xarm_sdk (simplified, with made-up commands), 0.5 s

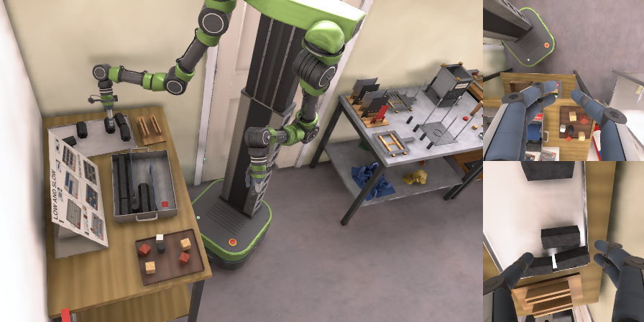R 329 -615 98, -7 -10 -99, -57 -81 12, 92, tips 0 -55 145, 12 54 147, -12 54 146. L 340 221 263, 0 0 -100, 64 77 0, 21, tips 0 20 146, 12 -18 146, -12 -19 147. Base. Camera 1219 543 1484, -60 -27 -76, -56 81 16
right.set_servo_cartesian([329.2, -614.7, 98.0, 173.0, 0.0, -35.0])
right.set_gripper_position(622)
right.move_thumb(0.0, -55.3, 145.1)
right.move_index(11.5, 54.3, 146.5)
right.move_middle(-11.5, 54.1, 146.5)
left.set_servo_cartesian([340.2, 221.4, 262.8, 179.9, 0.0, 140.1])
left.set_gripper_position(142)
left.move_thumb(0.0, 19.6, 145.7)
left.move_index(11.5, -18.1, 146.4)
left.move_middle(-11.5, -18.8, 146.8)
base.move(0.0, 0.0, 0.0)

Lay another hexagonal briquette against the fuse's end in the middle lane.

right.set_servo_cartesian([332.1, -620.6, 58.9, 172.9, 0.0, -35.0])
right.set_gripper_position(625)
right.move_thumb(0.0, -55.5, 145.1)
right.move_index(11.5, 54.6, 146.5)
right.move_middle(-11.5, 54.4, 146.5)
left.set_servo_cartesian([340.2, 221.2, 262.8, 180.0, 0.1, 140.0])
left.set_gripper_position(138)
left.move_index(11.5, -18.6, 146.4)
left.move_middle(-11.5, -18.9, 146.8)
base.move(0.0, 0.1, 0.0)
